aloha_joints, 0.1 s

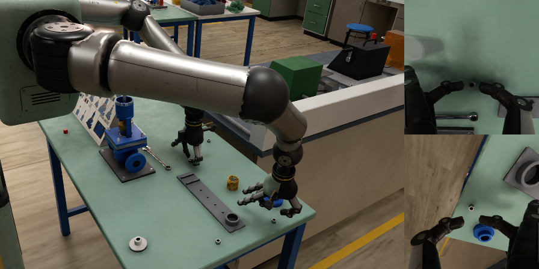R joints 89 48 -125 81 -44 4 5, 584 -361 49, 14 10 -99, -51 86 1, 24, tips 0 -22 129, 23 101 130, 0 20 131, -23 103 129. L joints 85 1 -128 70 -53 6 -113, 542 29 7, 1 2 -100, -10 -99 -2, 24, tips 0 22 129, 23 -102 130, 0 -20 131, -23 -102 130. Torso joints 784. Base. Camera -104 -906 778, 51 70 -50, 83 -56 7
[1.477, 0.020, -2.234, 1.224, -0.928, 0.105, -1.967, 0.19, 0.000, 0.022, 0.129, 0.023, -0.102, 0.130, 0.000, -0.020, 0.131, -0.023, -0.102, 0.130, 1.557, 0.845, -2.183, 1.422, -0.776, 0.072, 0.084, 0.19, 0.000, -0.022, 0.129, 0.023, 0.101, 0.130, 0.000, 0.020, 0.131, -0.023, 0.103, 0.129, 0.784, 0.000, 0.000, 0.000]

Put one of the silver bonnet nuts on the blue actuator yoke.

[1.457, 0.021, -2.222, 1.208, -0.934, 0.090, -1.982, 0.19, 0.000, 0.022, 0.129, 0.023, -0.104, 0.129, 0.000, -0.020, 0.130, -0.023, -0.104, 0.129, 1.560, 0.846, -2.182, 1.424, -0.778, 0.072, 0.085, 0.19, 0.000, -0.023, 0.129, 0.023, 0.103, 0.129, 0.000, 0.020, 0.130, -0.023, 0.102, 0.129, 0.783, 0.000, 0.000, 0.000]
